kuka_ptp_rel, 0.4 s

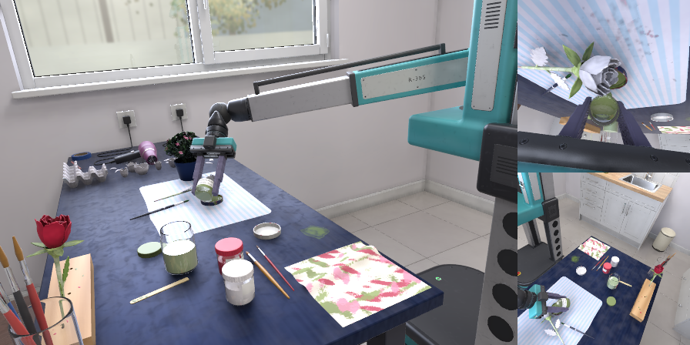R joints -58 83 283 47 -81 -92, 323 792 50, -57 45 -69, -62 -79 0, 50. Torso joints 568. Camera -620 1025 410, 87 -37 -32, -41 -91 -8

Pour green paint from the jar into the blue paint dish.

GRIP(45.0)
